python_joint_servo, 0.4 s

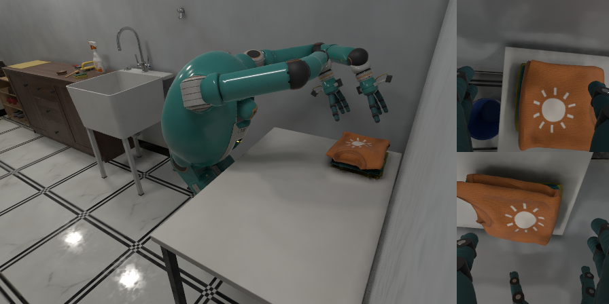R joints 127 10 -80 76 72 -97 5, 503 151 947, 49 -17 -86, 9 99 -14, 126, tips 0 -74 146, 12 73 146, -12 73 147. L joints 101 66 -63 98 -105 71 -36, 641 169 955, 49 -16 -86, -11 -99 13, 126, tips 0 74 146, 12 -74 147, -12 -74 147. Torso joints 403. Base. Camera 617 -993 1408, -43 75 -50, 88 46 -6
right.servo_j([2.224, 0.172, -1.388, 1.329, 1.263, -1.697, 0.088])
right.gripper.move(0.126)
right.move_thumb(0.000, -0.074, 0.146)
right.move_index(0.012, 0.073, 0.146)
right.move_middle(-0.012, 0.073, 0.147)
left.servo_j([1.763, 1.155, -1.099, 1.718, -1.840, 1.240, -0.634])
left.gripper.move(0.126)
left.move_thumb(0.000, 0.074, 0.146)
left.move_index(0.012, -0.074, 0.147)
left.move_middle(-0.012, -0.074, 0.147)
torso.move(0.403)
base.move(0.000, 0.000, 0.000)

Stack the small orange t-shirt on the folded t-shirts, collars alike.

right.servo_j([2.227, 0.309, -1.338, 1.614, 1.299, -1.753, 0.250])
right.move_thumb(0.000, -0.076, 0.146)
right.move_index(0.012, 0.074, 0.146)
right.move_middle(-0.012, 0.074, 0.146)
left.servo_j([1.793, 1.262, -1.088, 1.870, -1.815, 1.308, -0.588])
left.move_thumb(0.000, 0.075, 0.146)
torso.move(0.405)
